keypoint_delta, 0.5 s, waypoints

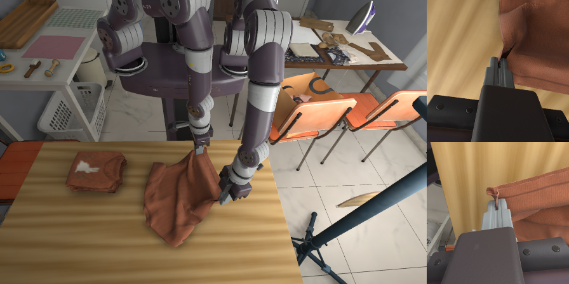R -6 665 494, 0 100 -1, 32 -1 -95, 3. L 84 664 299, -24 96 -16, -43 4 90, 3. Base. Camera 1528, 6 78 63, 100 -8 0

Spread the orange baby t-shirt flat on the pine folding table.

R536537513498499499495500507 L535536508502500502498501510 B500500500
